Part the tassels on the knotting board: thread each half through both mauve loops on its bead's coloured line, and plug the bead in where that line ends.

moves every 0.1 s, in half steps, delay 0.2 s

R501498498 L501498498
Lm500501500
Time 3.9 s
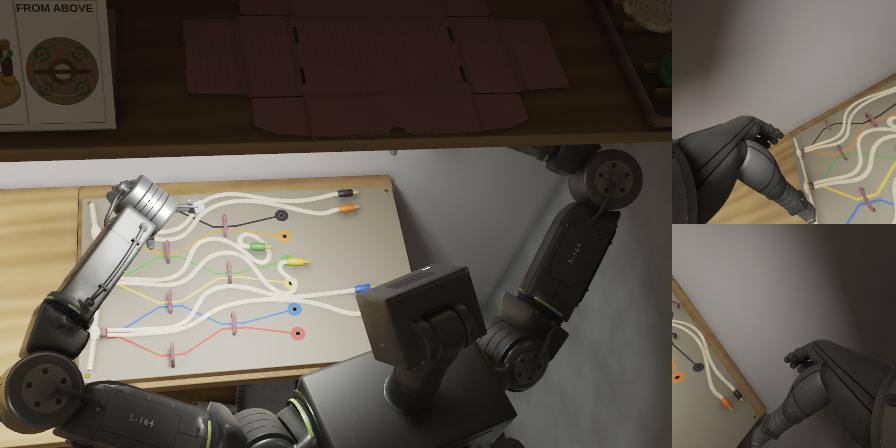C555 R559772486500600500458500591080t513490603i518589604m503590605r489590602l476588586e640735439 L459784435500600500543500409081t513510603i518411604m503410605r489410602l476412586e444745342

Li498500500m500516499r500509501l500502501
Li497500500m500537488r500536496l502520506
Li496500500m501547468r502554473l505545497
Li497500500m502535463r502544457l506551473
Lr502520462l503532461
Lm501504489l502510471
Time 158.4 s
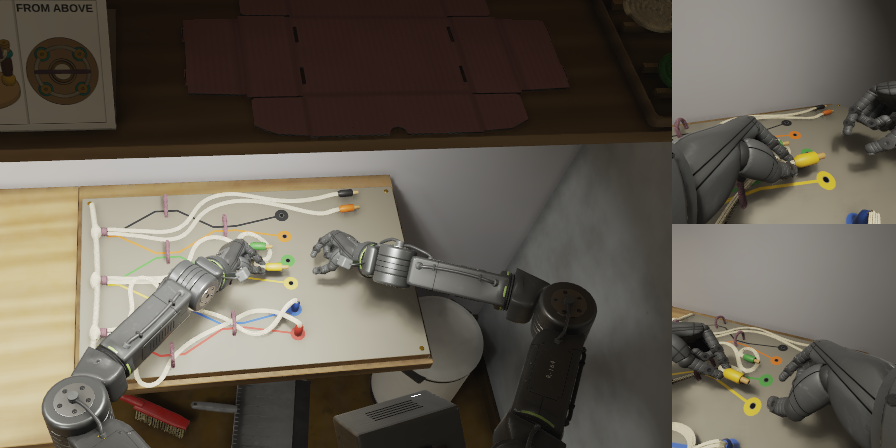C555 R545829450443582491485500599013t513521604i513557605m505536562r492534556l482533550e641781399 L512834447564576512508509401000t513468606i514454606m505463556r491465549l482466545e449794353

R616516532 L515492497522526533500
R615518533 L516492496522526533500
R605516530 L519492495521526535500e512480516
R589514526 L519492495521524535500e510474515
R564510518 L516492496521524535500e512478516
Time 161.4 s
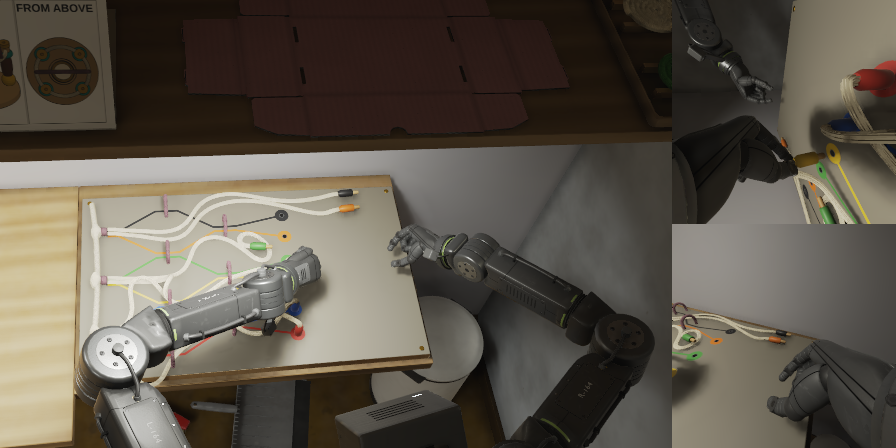C555 R577834460443582491484500599013t513521604i513557605m505536562r492534556l482533550e656780388 L527829446480570568405502470000t513468606i514453606m505463556r491465549l482466545e459776364

hold
R498498496 L497498498
hold
hold
R497498498
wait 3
L499506495
L499512495503500499500
L500516493
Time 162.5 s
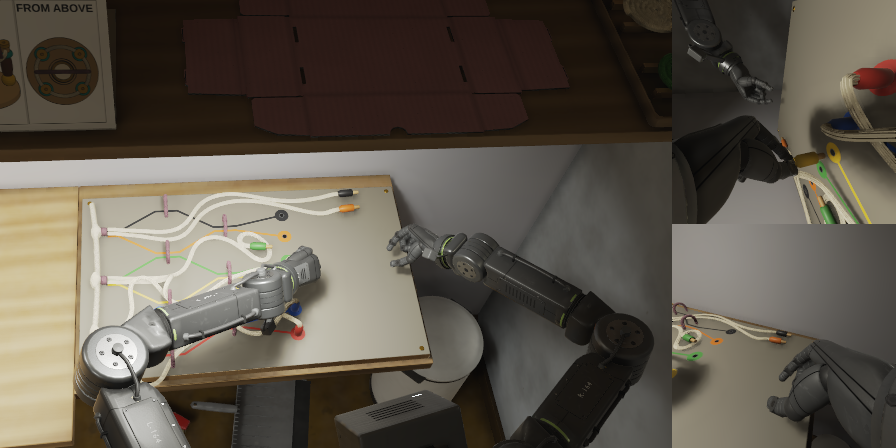C555 R576834460443582491484500599013t513521604i513557605m505536562r492534556l482533550e656780388 L527829446480570568405502470000t513468606i514453606m505463556r491465549l482466545e459776364

L499516495504500498500
L499516495
L499514495
L499516497
L499516497
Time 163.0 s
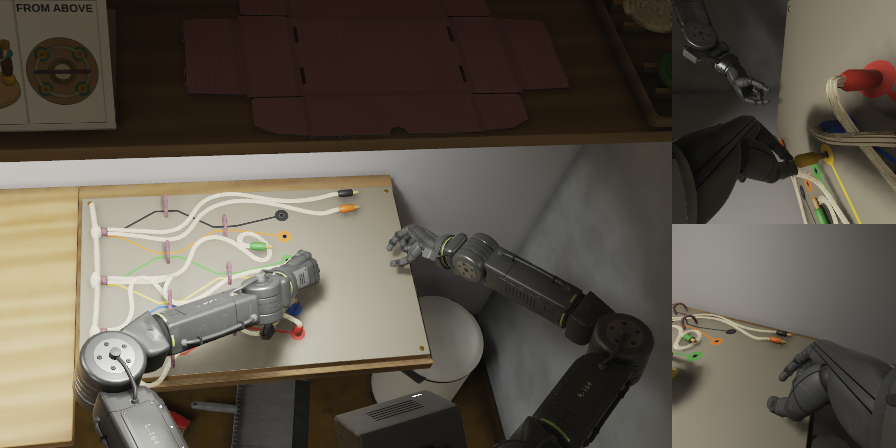C555 R576834460443582491484500599013t513521604i513557605m505536562r492534556l482533550e656780388 L527833446480569569405503470000t513468606i514453606m505463556r491465549l482466545e458780364

L499518497
L499522497t500487496i501512496m500499499l500500499
Lt501487496
hold
Lm500501501r500500501l501500501
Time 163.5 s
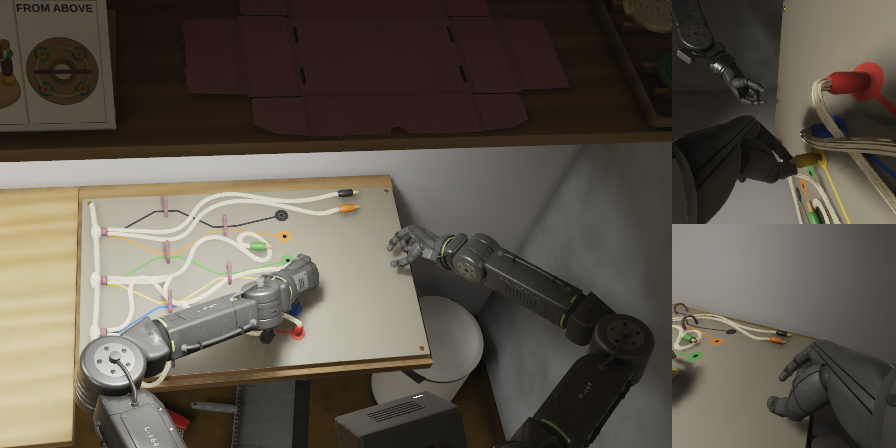C555 R576833459443582491484500599013t513521604i513557605m505536562r492534556l482533550e656780388 L527835445481569570405503470000t512468605i513453606m505463555r491465549l482466544e459783364

hold
Lm500501502
Lr500500501l500500501
L497504498t502490497i502511496
L498494496t502499498i501503498m500500503r500501502l500500501
L500486491t502508499i500494499m500500505r500501504l500500502
L504478481498498499500t501512500i499491499m500500505r500501504l500501504
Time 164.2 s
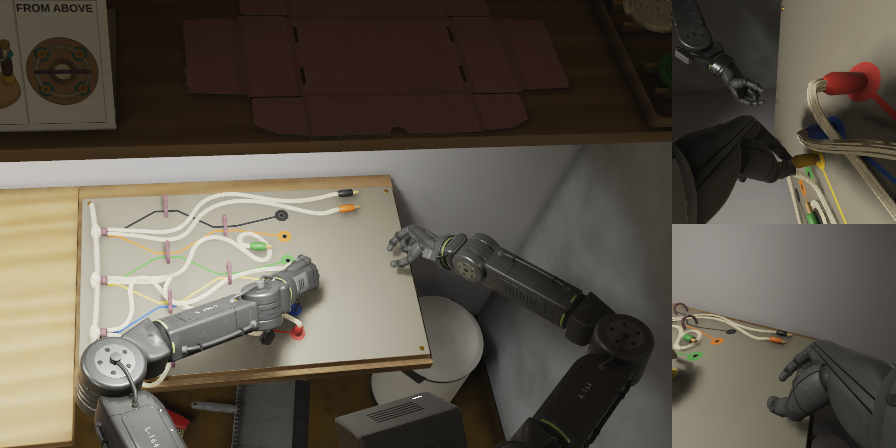C555 R576833460443582491484500599013t513521604i513557605m505536562r492534556l482533550e656780388 L527835445481569570405504470000t511467605i513452607m505464557r492465550l482466546e459783364

L509472475493492496500t501512500i499490499m500500502r500501504l501502503
L508470477485480489500t500506500i499494500m500500501r500500502l501501502
L508474486478470485500i500498500
L507476495475464483500
L507478500473464482500i500501500
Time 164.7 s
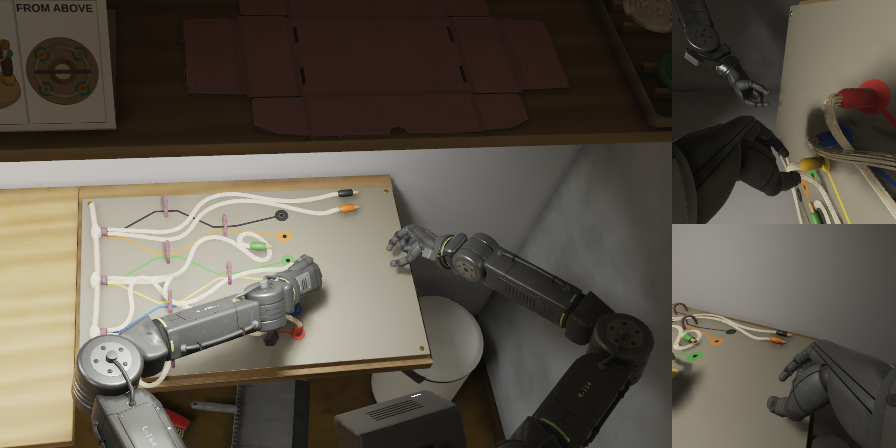C555 R576833460443582491484500599013t513521604i513557605m505536562r492534556l482533550e656780388 L529831442478574563408505462013t513479604i513442605m505464562r492466556l482467550e458780363

L508478502471462481500
L505478503472462480500e525482517
L505480503472462480500
L502480504474462481500
L505484503475462479500
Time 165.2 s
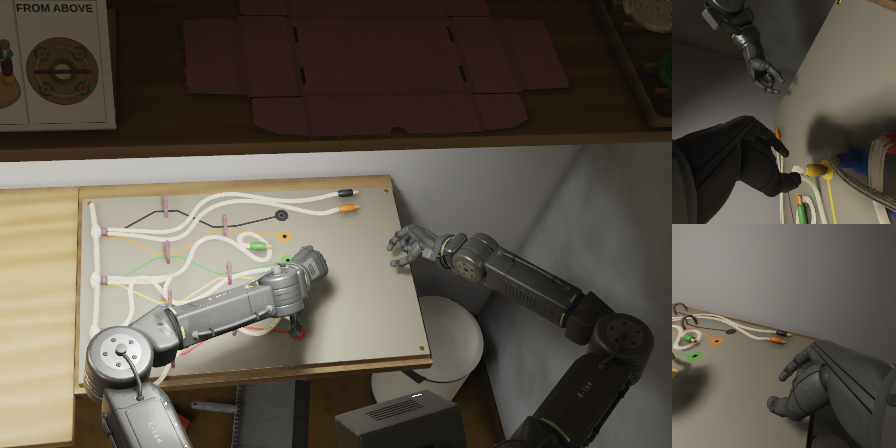C555 R576833460443582491484500599013t513521604i513557605m505536562r492534556l482533550e656780388 L530828442475587543420507440013t513479604i513443605m505464562r492466556l482467550e463777367

L503486502476462477500
L503490502477462475500
L503494502480462475500
L502498504483462474500
L501502503484462472500
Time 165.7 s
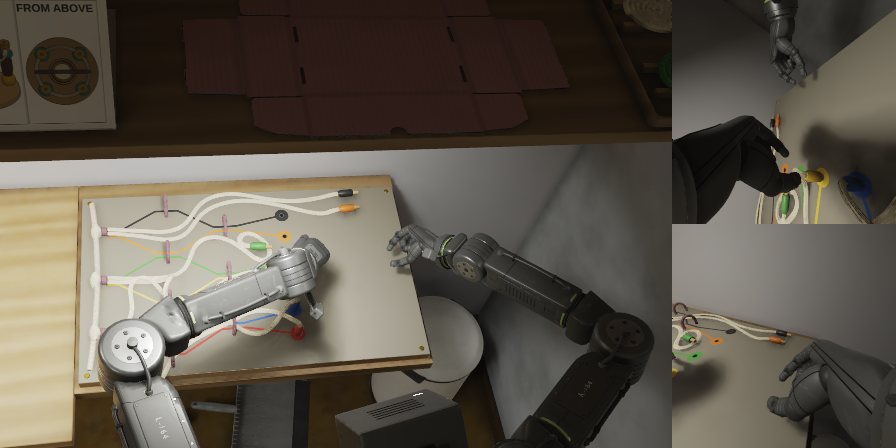C555 R576834460443582491484500599013t513521604i513557605m505536562r492534556l482533550e656780388 L531825443481596521440506420013t513479604i513443605m505464562r492466556l482467550e467777369

L501504503485462470500
L500506500486460471500e505512503
L500510500489460471500
L500512500492460470500
L500514500493462468500
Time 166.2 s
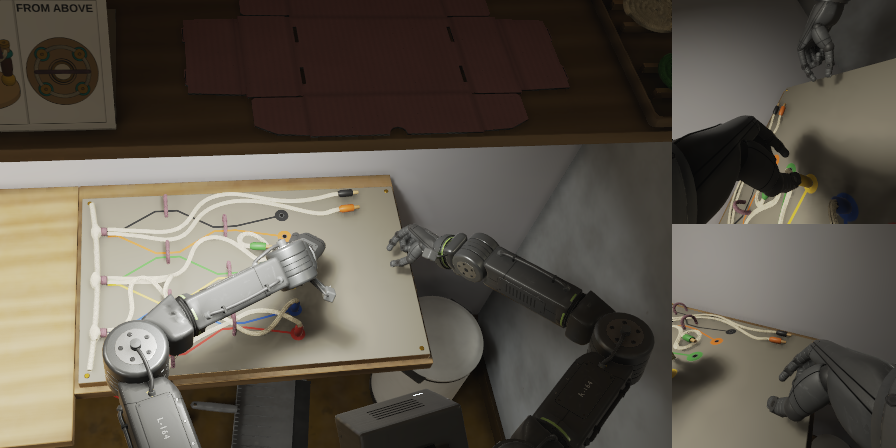C555 R576834460443582491484500599013t513521604i513557605m505536562r492534556l482533550e656780388 L532827443498600506468505405013t513479604i513443605m505464562r492466556l482467550e468780369

L500518500493462468500
L498520499493462468500
L498522499493460468500
L499524497495460469500
L501528498495464472500
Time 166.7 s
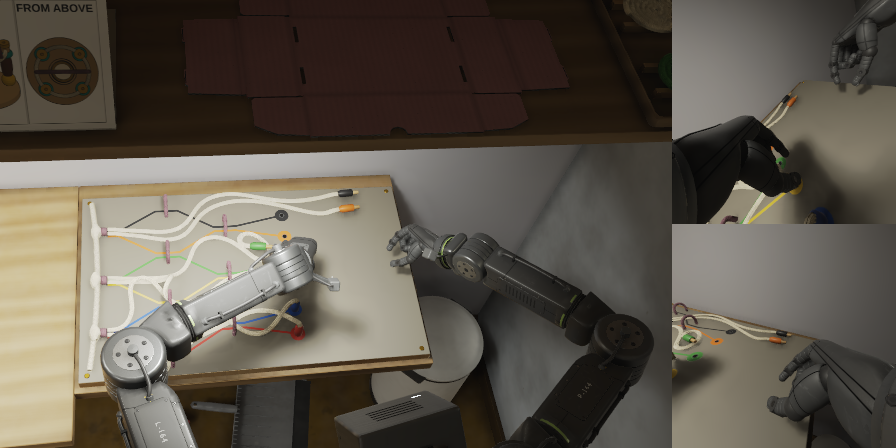C555 R576833460443582491484500599013t513521604i513557605m505536562r492534556l482533550e656781388 L533830443517598503493504400013t513479604i513443605m505464562r492466556l482467550e466786368

L499534497497472477500
L499538497497480485500
L498538499
L499534497
L499528497e506508501
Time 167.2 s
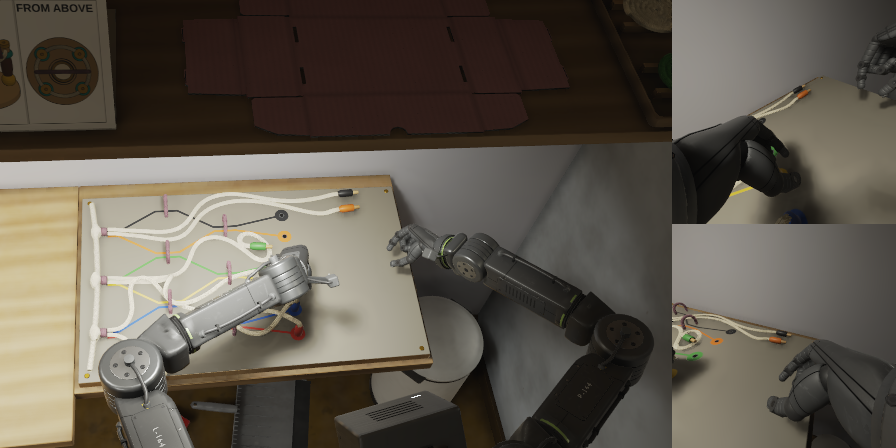C555 R576834460443582491484500599013t513521604i513557605m505536562r492534556l482533550e656781388 L534836444533594505515500401013t513479604i513443605m505464562r492466556l482467550e466793367

L498524496e503506499
L498526496
L498530499
R498500499 L498534499m500499502
L498534499m500499503
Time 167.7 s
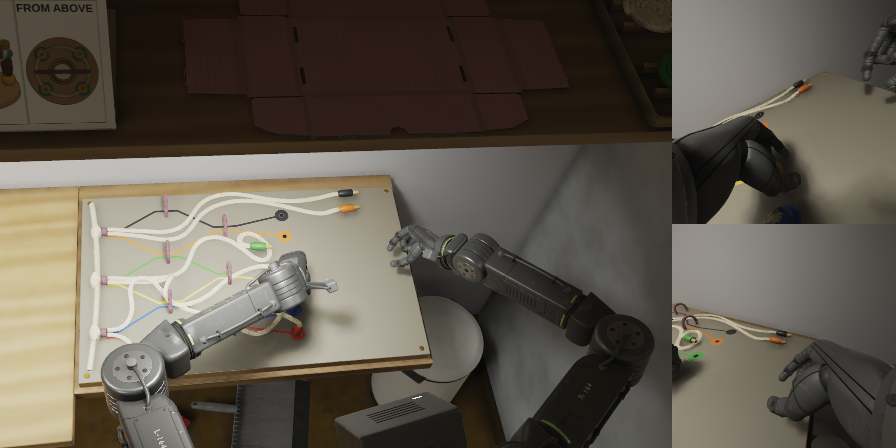C555 R576833459443582491484500599013t513521604i513557605m505536562r492534556l482533550e656780388 L534840444533594507516501401013t513479604i513443605m505464560r492466555l482467550e467794367

hold
L498522496498500496500m500499504
Lr500501501
Lm499499505
hold
